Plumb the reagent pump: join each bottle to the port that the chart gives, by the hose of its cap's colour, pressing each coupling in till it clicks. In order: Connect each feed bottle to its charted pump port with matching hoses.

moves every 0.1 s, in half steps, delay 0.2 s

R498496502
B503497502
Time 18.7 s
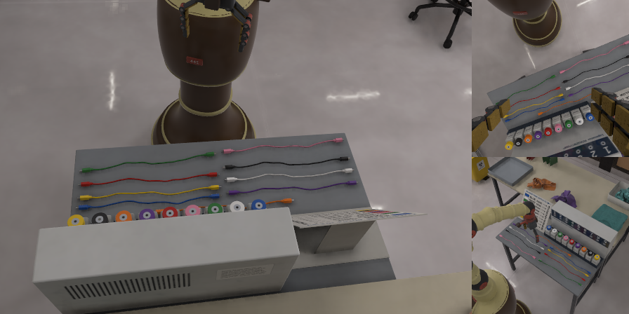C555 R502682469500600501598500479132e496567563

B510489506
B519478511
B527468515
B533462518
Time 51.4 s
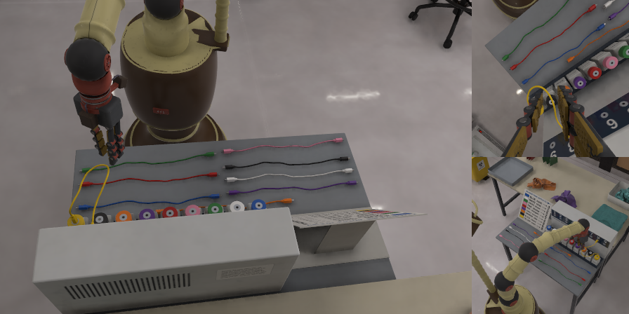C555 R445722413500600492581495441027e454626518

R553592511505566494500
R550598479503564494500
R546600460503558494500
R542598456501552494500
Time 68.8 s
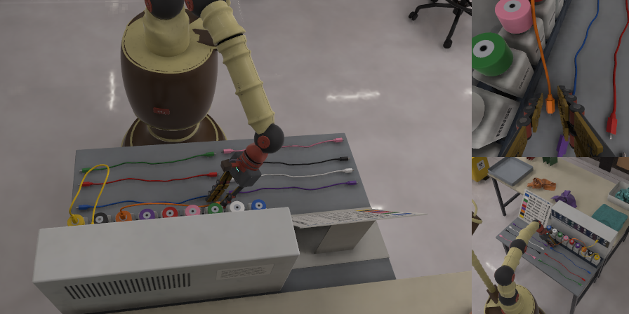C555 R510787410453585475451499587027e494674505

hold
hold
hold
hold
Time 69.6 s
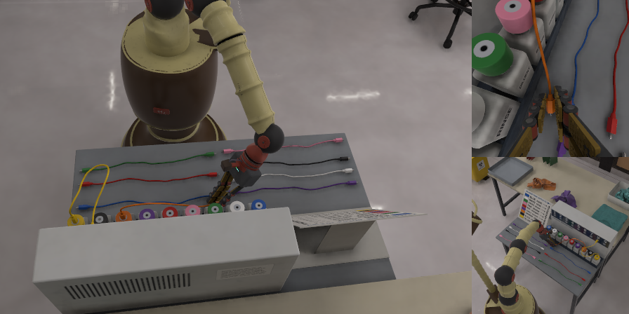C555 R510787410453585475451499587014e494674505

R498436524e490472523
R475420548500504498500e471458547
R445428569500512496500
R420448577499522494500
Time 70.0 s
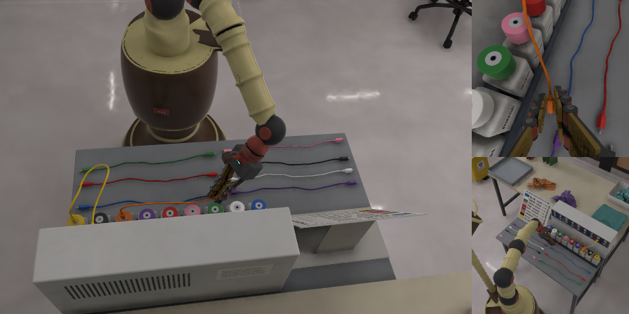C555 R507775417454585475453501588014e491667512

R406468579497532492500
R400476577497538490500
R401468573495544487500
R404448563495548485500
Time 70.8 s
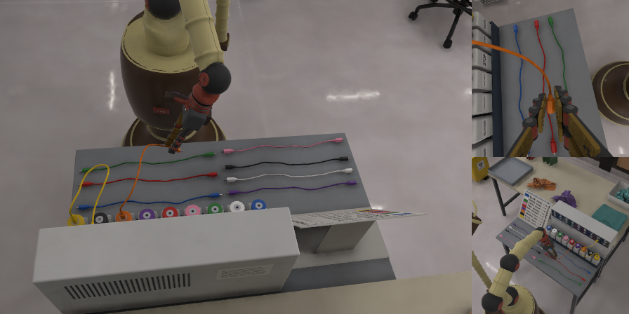C555 R472751442463592491513514598014e467648540

R464380476494558483500
R456390458494558481500
R445404443492558481500
R435424425492556483500
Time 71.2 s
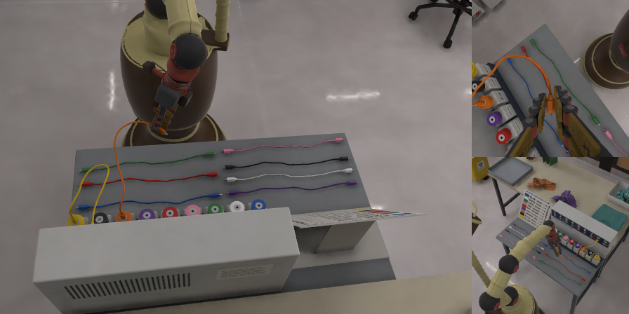C555 R465729437472596499549515586014e464641539

R430440415490554483500
R426458409490552483500
R425470406489550485500
R423484402491548487500
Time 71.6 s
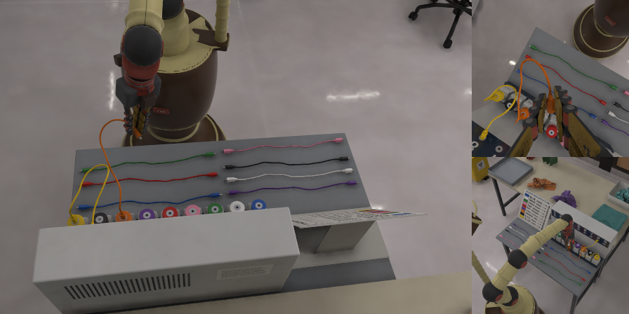C555 R451716419486599503581510558014e459640523

R423492400491544487500
R425504398491540487500
R427512401491534489500
R431524405493524493500
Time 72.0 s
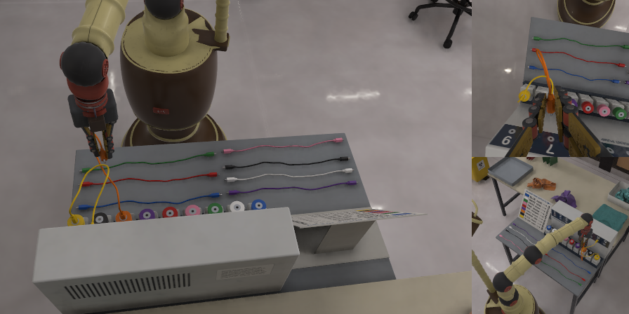C555 R435715398497600501596502528014e451646501

R438536412494516497500
R448560417494508499500
R459580426
R473584445
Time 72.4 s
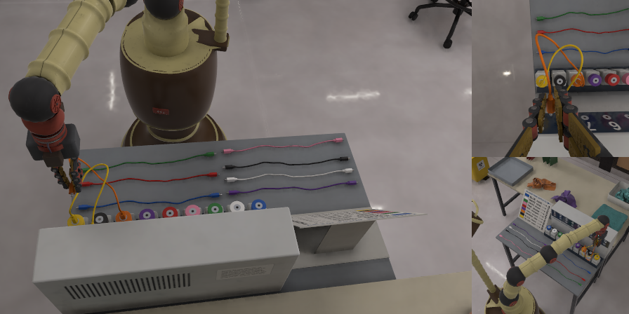C555 R421723378501600499599499515014e442659482

R487574465
R497546486
R502516498
R502498502
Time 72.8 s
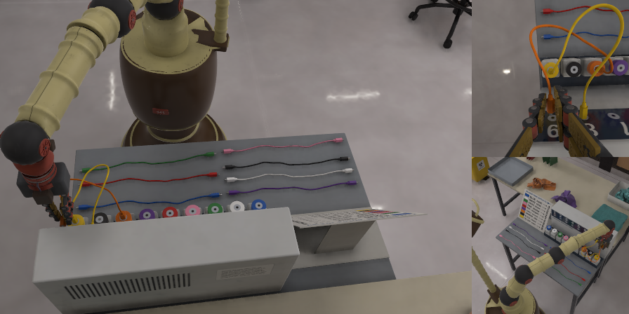C555 R418739369501600498599500515014e440669474

R500496502500500500500
hold
R500500502
hold
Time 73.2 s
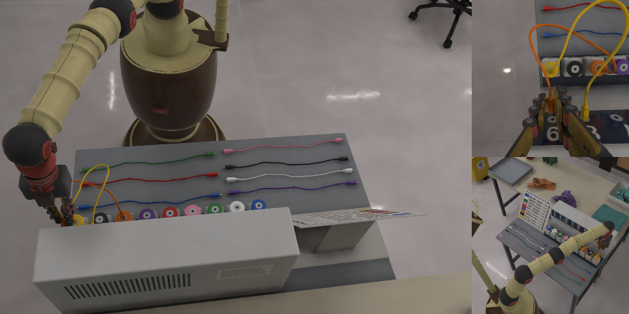C555 R418739369501600498599500515014e440670474

R504500498
R505504492
R505506490
R503502492
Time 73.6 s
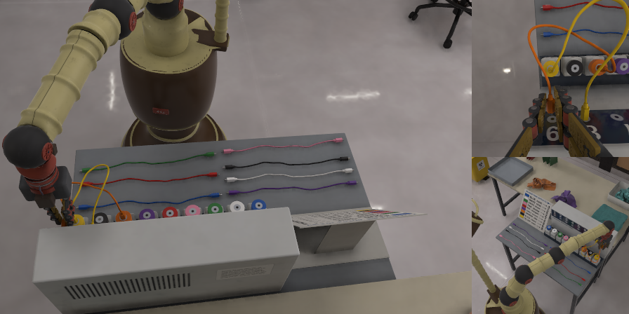C555 R418740367501600498599500515014e440671473

R503496494
R500494496
R500494498
R500494496498500500500
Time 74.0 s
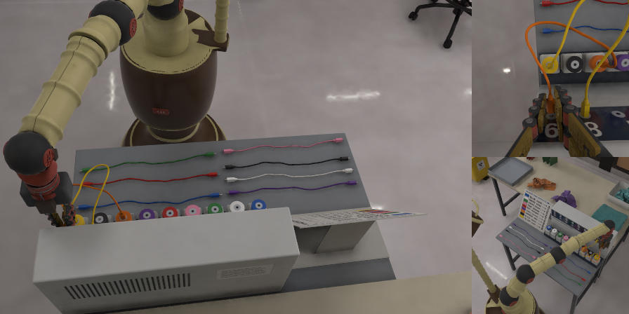C555 R419740366501600498599500515014e440673471

R500494496
Re497506486
hold
hold
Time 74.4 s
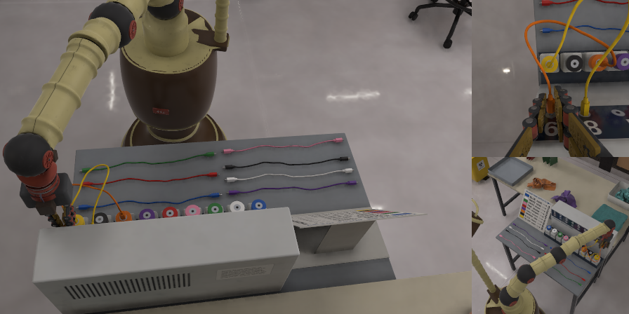C555 R419740365501600498599499515014e440673470

R500494496
R503492492
R503492490
R503492490
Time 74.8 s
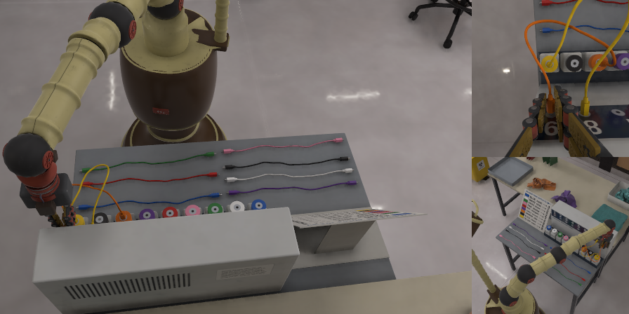C555 R419740365501600499599499515014e440674469

R503492490
R503492488
R503492488
hold
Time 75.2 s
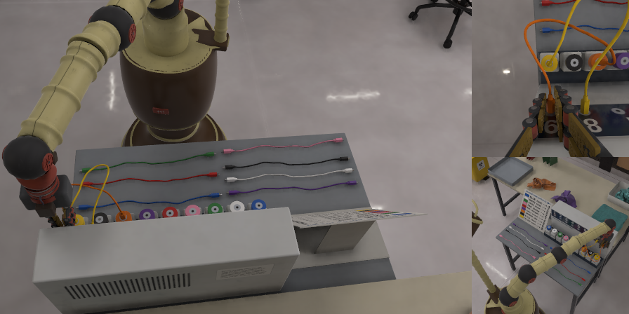C555 R419740364501600499599499515014e440675468

hold
R500494498
R498496502496500500513
hold
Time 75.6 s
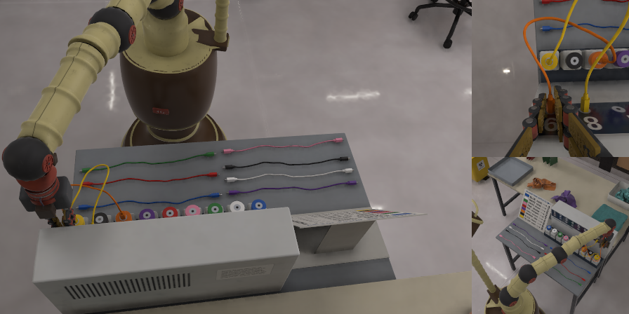C555 R419740363501600498599499515014e440675468

hold
hold
hold
hold
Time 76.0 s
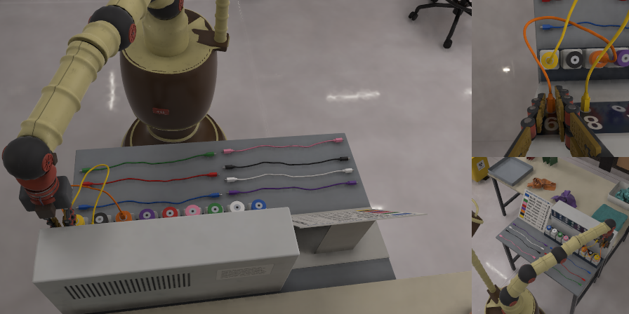C555 R419740363501600497599499515027e440674468

R501490506
R503468512
R508440523
R524424546500504500500
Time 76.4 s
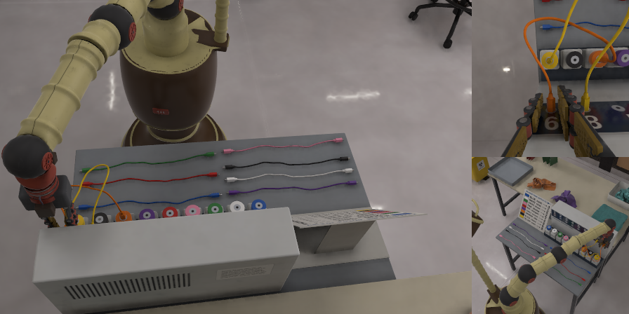C555 R419736364501600497599500515027e440672469

R538422566500508500500
R552434581500514500500
R562452590502522498500
R567470597502532498500
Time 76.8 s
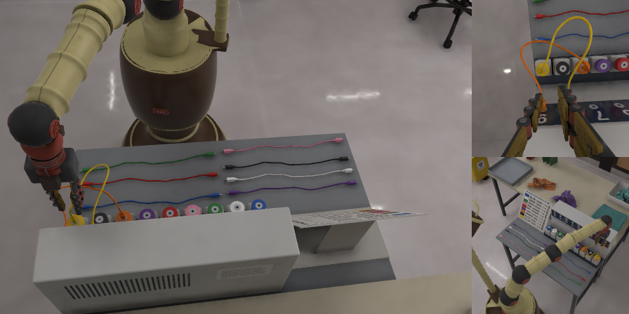C555 R429722379500600496600500507027e445656483

R569480597502538498500
R573488601504542498500
R575496602504544498500
R577504598502548498500
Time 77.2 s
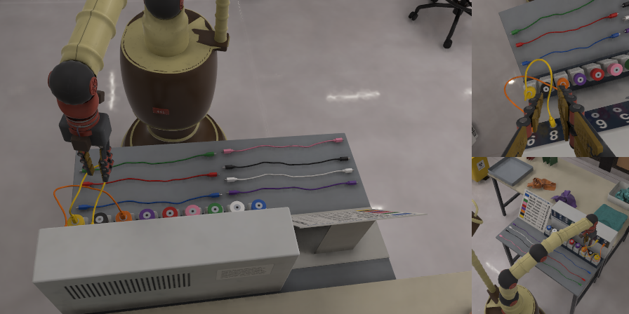C555 R442719397500600497598500482027e453643504

R579510594502550496500
R584518590502552496500
R586526585504552496500
R589534577504552496500
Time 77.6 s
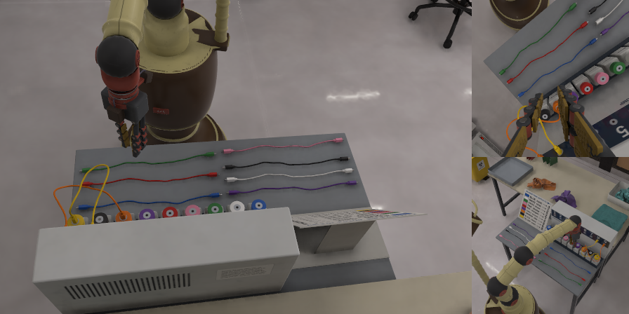C555 R462722419499600497583499444027e459636523

R592542569502552496500
R593552559502552498500
R594560551502550498500
R594566543502546496500
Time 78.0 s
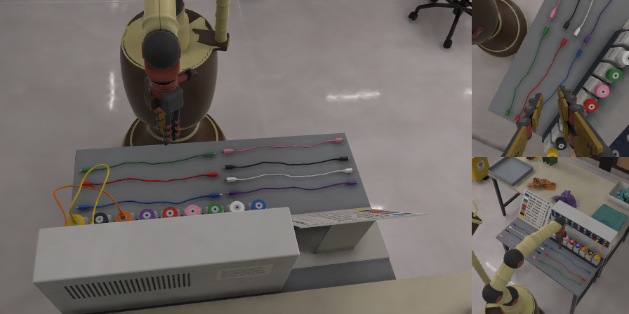C555 R482732433499600499555500417027e464635533

R593572537502542496500
R589576531500540496500
R588582528500536496500
R582584526500528496500
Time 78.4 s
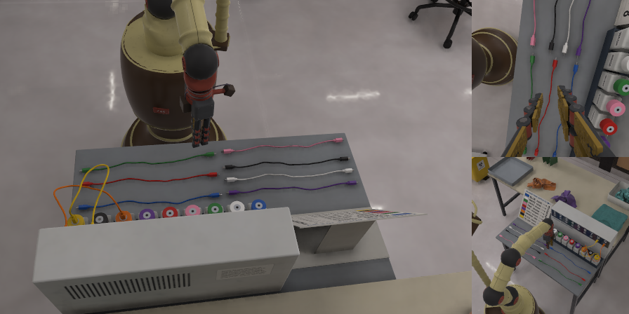C555 R499746440499600500530500405027e469638533

R576590525500520498500
R560584520498512498500
R539574514
R517546508
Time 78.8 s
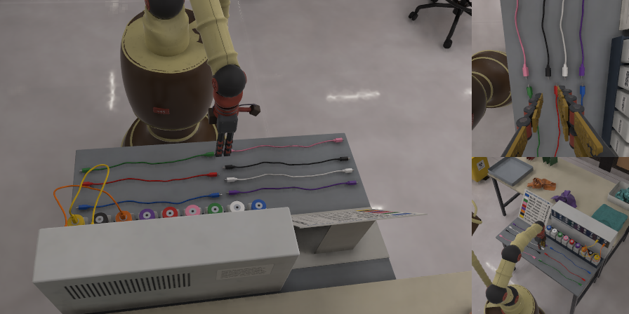C555 R515766445499600500514501401027e476644527

Re520472464
R500498500
R498496500500500498500
hold
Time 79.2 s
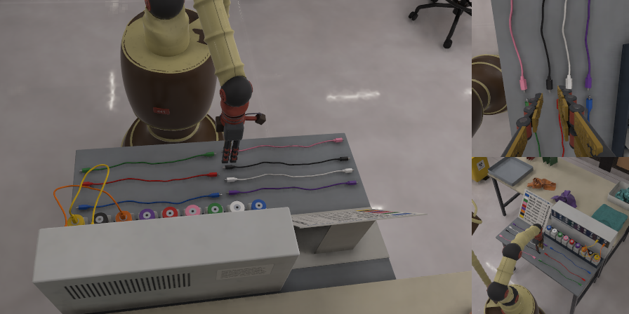C555 R518772445500600500514500401027e478645525

R500498502
R510518505
R521544508502500498500
R523560508
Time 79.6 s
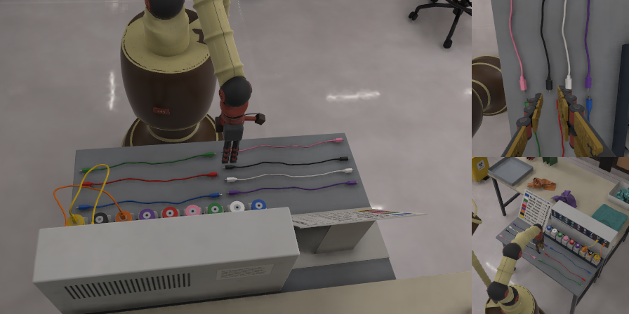C555 R519773446500600500514500401027e479646524

R516560506500502498500
R508548505
R504534504
R500516502
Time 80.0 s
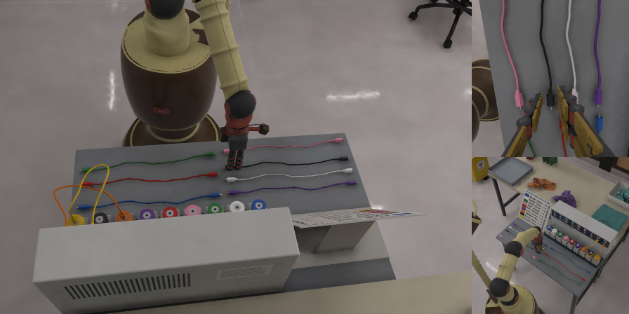C555 R523787447501600501513501401027e483651518

R500504502
hold
R498496502500500500473
hold
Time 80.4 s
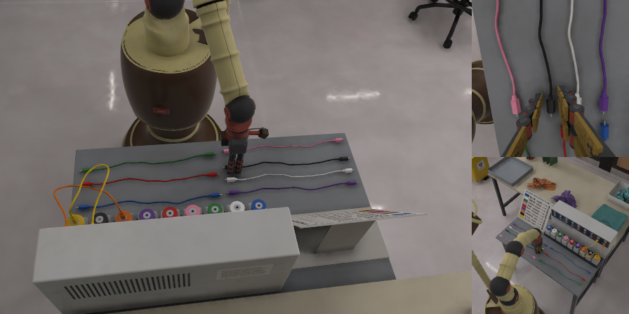C555 R523789447501600501513501401027e483653517

hold
hold
hold
hold
hold
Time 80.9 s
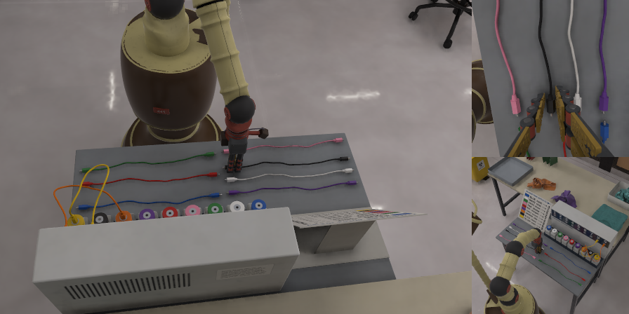C555 R523789447501600501513501401015e483653517

hold
hold
hold
R490468499
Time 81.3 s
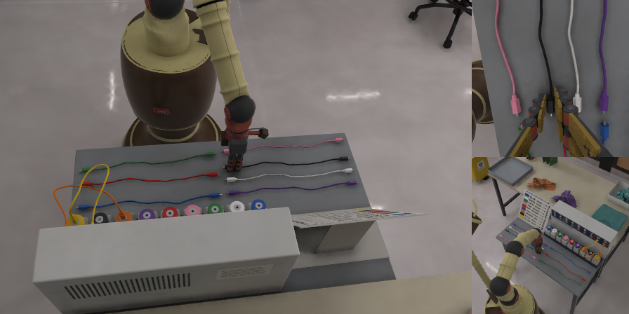C555 R523789447501600501513501401014e483653517

R474440496498500498500
R447422487493506489500
R421424482490514483500
R410432475483522472500
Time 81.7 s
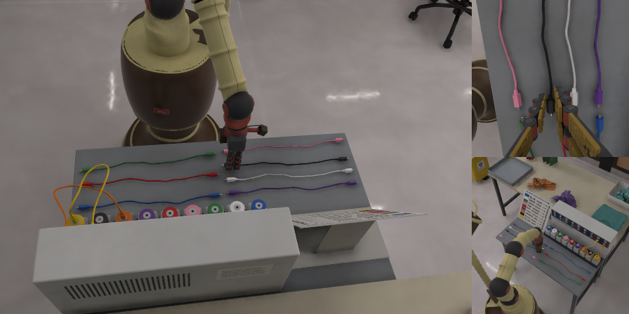C555 R519781446503600500513499401014e478647523

R412446474477530464500
R418458472474534461500
R422464472472534461500
R426470473472534461500e469510555
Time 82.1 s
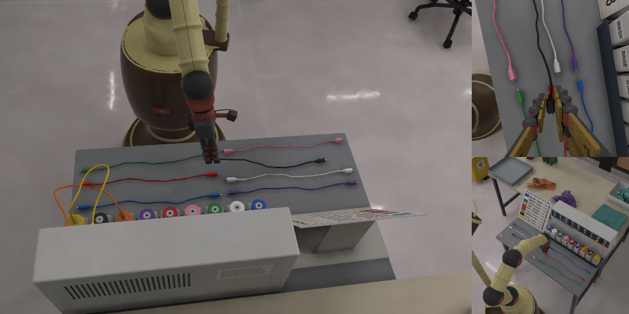C555 R501768440525595483492485402014e464642538

R428474473472534459500
R430476471472534459500e484526539
R432476471470534459500
R433476469470534461500
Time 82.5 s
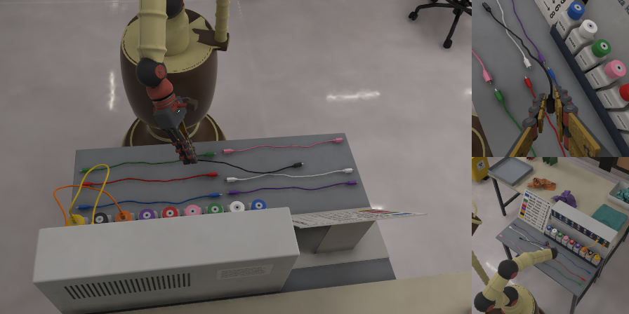C555 R484762433545576453458472414014e458646549

R433478469470534459500
R433478467470534459500
R431482463472534457500
R427480461470534457500
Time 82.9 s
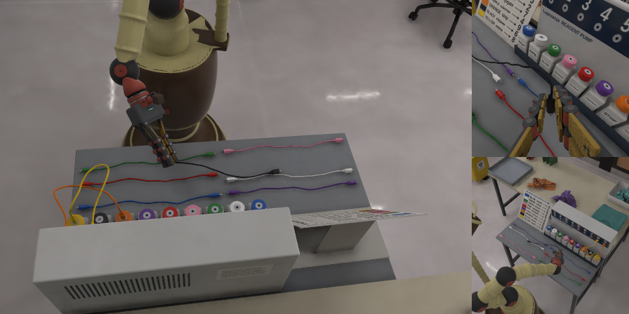C555 R471758427549552430433471432014e456652550

R426478459470534457500
R422478452472534459500
R423480448474532461500
R427484445477526470500
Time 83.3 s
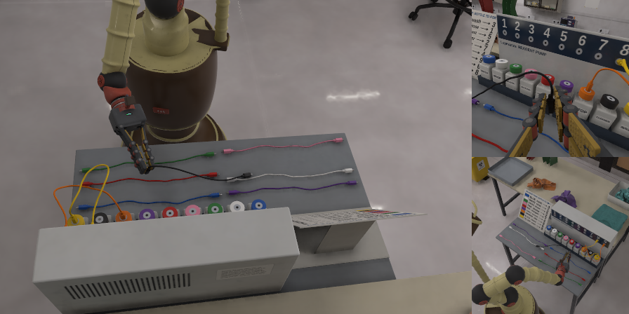C555 R455754418540521411411484457014e449657537

R431488441484518478500
R436488432490512483500
R446490416
R459494406498502496500
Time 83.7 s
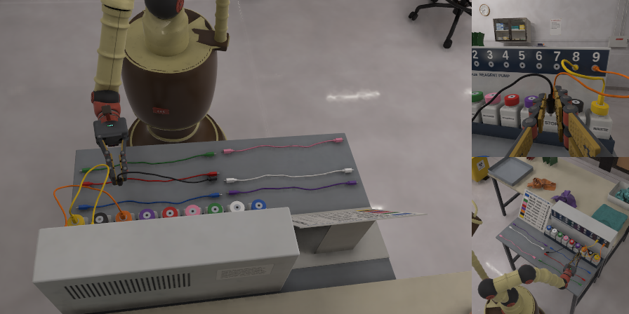C555 R438752405526501404404497474014e442665524

R482496412
R501498432
R509496465
R509496491500500500500
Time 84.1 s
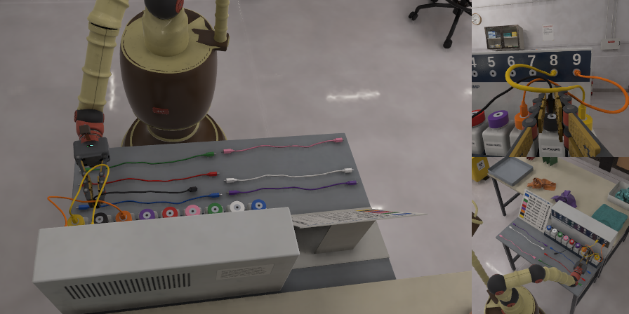C555 R430752387525499403403499475014e439671513

hold
hold
hold
hold
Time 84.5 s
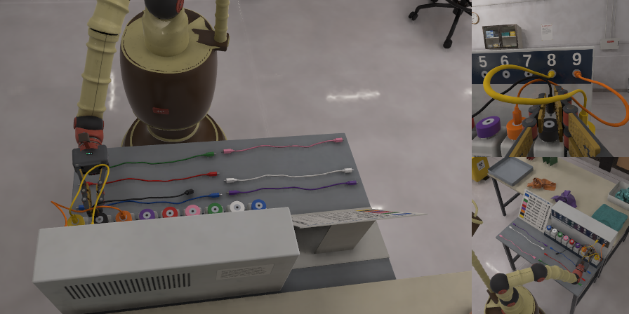C555 R431752384524499403403499476014e439671512

R506496501
R506496501
hold
hold
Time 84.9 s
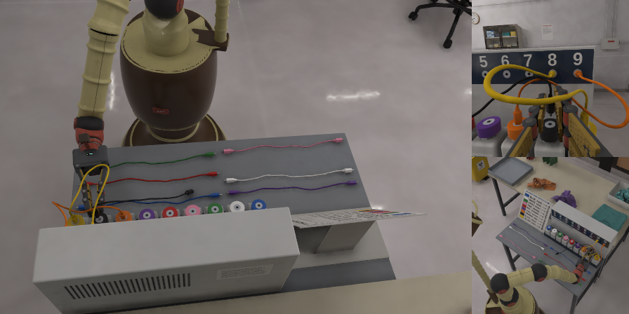C555 R431752384524499403403499476014e439671512

hold
R502508502502500500500
R502518504
R502516504502500500500
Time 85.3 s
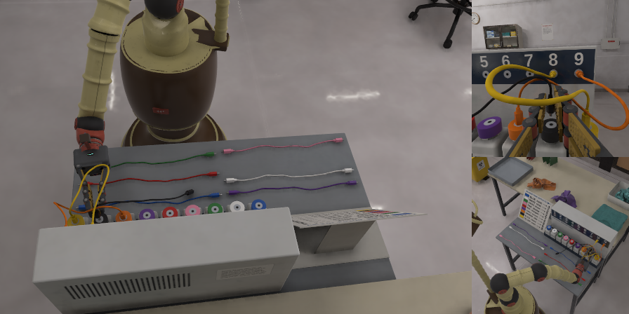C555 R431752384524499403403499476014e439671512

R500508504
R500504502
R500506502
R502508502
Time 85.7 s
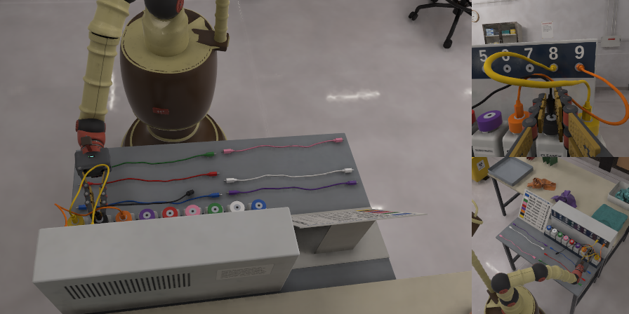C555 R432756384524500403403500476014e439672511

R502508504
R502508504
hold
hold
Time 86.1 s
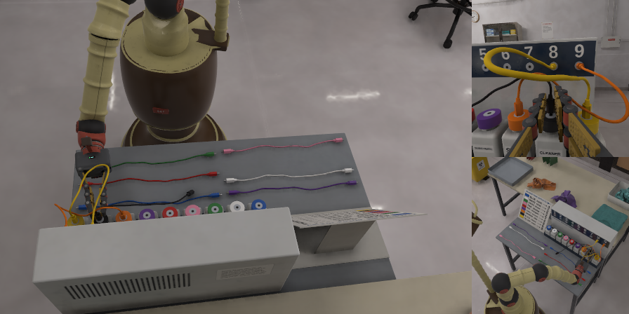C555 R432756384524499403403499476014e438673510

hold
R502510504
R502516504
R502518504
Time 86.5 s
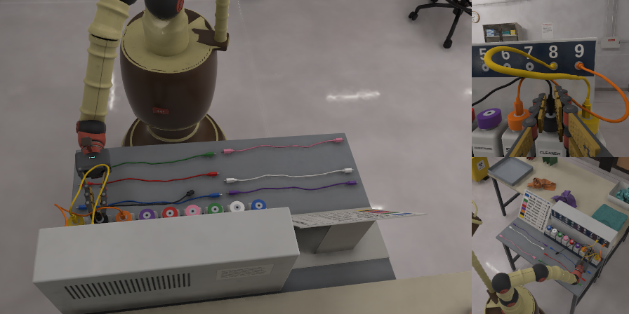C555 R432757384524499403403499476014e438674510

R502520504
R502522504
R504524504
hold
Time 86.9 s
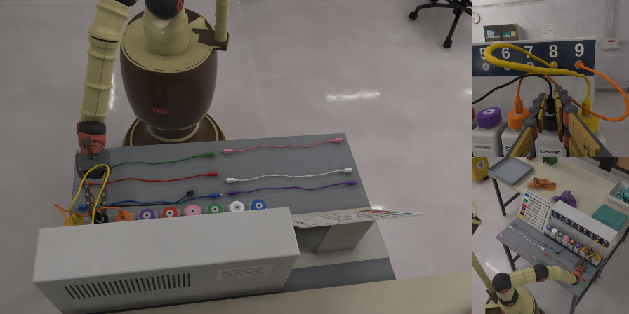C555 R431758384524498403403499476014e438675509

hold
hold
hold
R502508502
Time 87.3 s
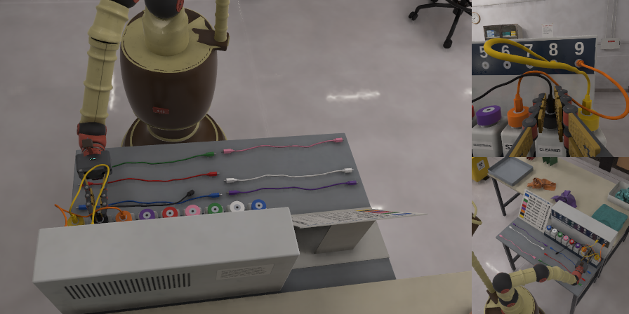C555 R431758384524498403403499476014e438675509

R502502500506500501513
R502500500
hold
hold
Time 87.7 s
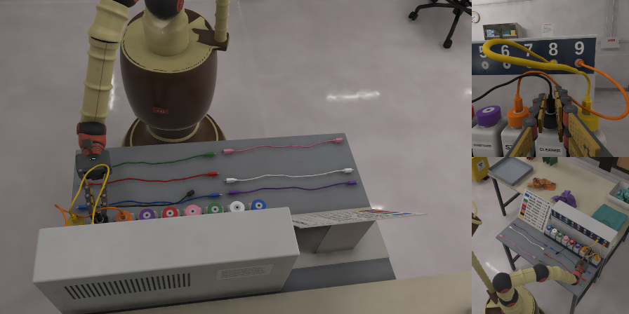C555 R432758384524500403403499476014e438674509

R502496502500500500500
hold
R499494508
R493494531
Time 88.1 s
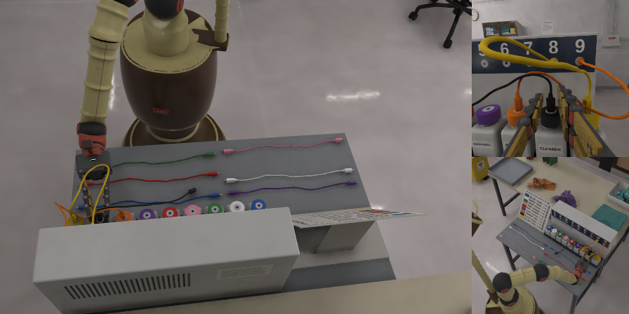C555 R432758384524500403403499476027e438674510

R488492563500500502500
R489486591497494508500
R494480606493484515500
R505480599485470531500
